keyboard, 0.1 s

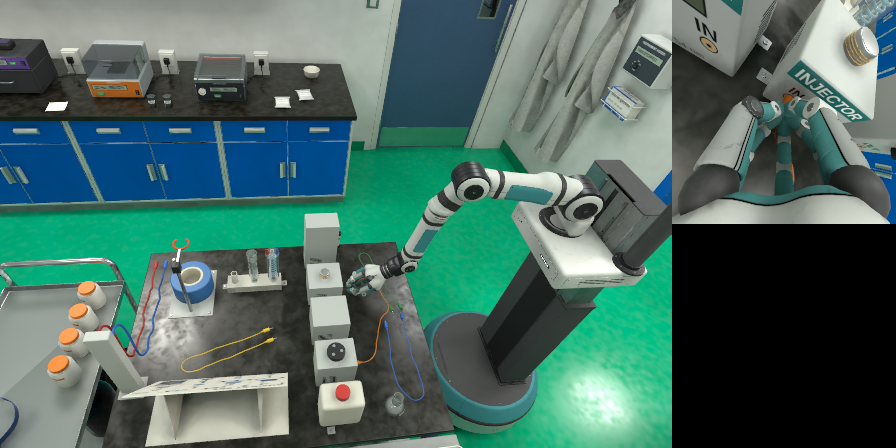R 151 1272 915, -79 60 -10, 6 24 97, 5, tips 0 -11 145, 9 -3 145, 5 7 145, -7 10 146, -10 -3 146. Base. Camera 1330, 5 71 70, 100 -8 0

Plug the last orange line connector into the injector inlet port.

> x5 thumb 0 2 -1 index -3 1 -2 middle -2 -3 -2 ring 2 -3 -2 little 3 1 -2
